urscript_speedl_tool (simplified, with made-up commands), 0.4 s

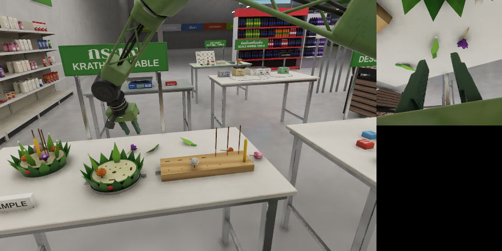R -239 357 848, 17 90 39, -98 11 16, 38. Base. Camera 490, -1 36 93, 100 3 0

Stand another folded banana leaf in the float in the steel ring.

speedl(in_tool([-0.067, -0.076, 0.145, -0.08, -0.58, 0.25]), a=5)
rq_move(162)
set_base([0.000, 0.000, 0.000])
